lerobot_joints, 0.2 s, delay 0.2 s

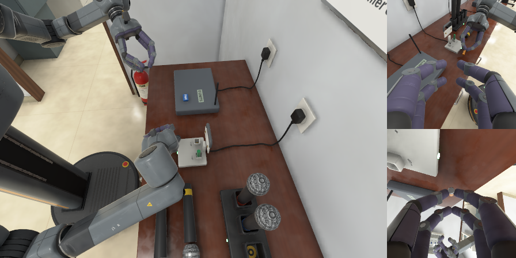R joints 21 25 -18 94 -105 90 7, 570 -21 939, -5 73 -68, -95 -24 -19, 8, tips 22 -13 176, 22 14 176, -22 8 175, -22 -8 175. L joints -13 51 21 123 -87 73 -132, 525 216 1081, 42 -67 -62, -85 -53 0, 21, tips 22 20 176, 22 -20 176, -22 -20 176, -22 20 176. Torso joints 667. Camera 661 -380 1517, 4 54 -84, 100 -9 -1
{"right_j1.pos": 20.8, "right_j2.pos": 25.3, "right_j3.pos": -18.3, "right_j4.pos": 94.2, "right_j5.pos": -104.7, "right_j6.pos": 90.1, "right_j7.pos": 6.8, "right_grip.pos": 6, "right_thumb_x.pos": 22.1, "right_thumb_y.pos": -13.4, "right_thumb_z.pos": 175.6, "right_index_x.pos": 22.1, "right_index_y.pos": 14.1, "right_index_z.pos": 176.2, "right_middle_x.pos": -22.1, "right_middle_y.pos": 8.0, "right_middle_z.pos": 174.7, "right_ring_x.pos": -22.1, "right_ring_y.pos": -7.5, "right_ring_z.pos": 174.8, "left_j1.pos": -13.2, "left_j2.pos": 50.8, "left_j3.pos": 21.2, "left_j4.pos": 122.9, "left_j5.pos": -87.2, "left_j6.pos": 73.3, "left_j7.pos": -131.7, "left_grip.pos": 14, "left_thumb_x.pos": 22.1, "left_thumb_y.pos": 20.2, "left_thumb_z.pos": 176.1, "left_index_x.pos": 22.1, "left_index_y.pos": -20.1, "left_index_z.pos": 175.9, "left_middle_x.pos": -22.1, "left_middle_y.pos": -20.2, "left_middle_z.pos": 175.9, "left_ring_x.pos": -22.1, "left_ring_y.pos": 20.3, "left_ring_z.pos": 175.6, "t1.pos": 667.0}

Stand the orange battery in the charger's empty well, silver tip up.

{"right_j1.pos": 27.7, "right_j2.pos": 27.3, "right_j3.pos": -23.6, "right_j4.pos": 94.7, "right_j5.pos": -109.2, "right_j6.pos": 93.2, "right_j7.pos": -1.5, "right_grip.pos": 0, "right_thumb_x.pos": 22.1, "right_thumb_y.pos": -8.2, "right_thumb_z.pos": 173.5, "right_index_x.pos": 22.1, "right_index_y.pos": 6.3, "right_index_z.pos": 173.3, "right_middle_x.pos": -22.1, "right_middle_y.pos": 3.4, "right_middle_z.pos": 172.7, "right_ring_x.pos": -22.1, "right_ring_y.pos": -3.0, "right_ring_z.pos": 172.7, "left_j1.pos": -13.2, "left_j2.pos": 50.8, "left_j3.pos": 21.2, "left_j4.pos": 122.9, "left_j5.pos": -87.1, "left_j6.pos": 73.3, "left_j7.pos": -131.7, "left_grip.pos": 14, "left_thumb_x.pos": 22.1, "left_thumb_y.pos": 19.8, "left_thumb_z.pos": 176.1, "left_index_x.pos": 22.1, "left_index_y.pos": -20.0, "left_index_z.pos": 176.1, "left_middle_x.pos": -22.1, "left_middle_y.pos": -20.0, "left_middle_z.pos": 176.3, "left_ring_x.pos": -22.1, "left_ring_y.pos": 20.1, "left_ring_z.pos": 175.8, "t1.pos": 666.9}
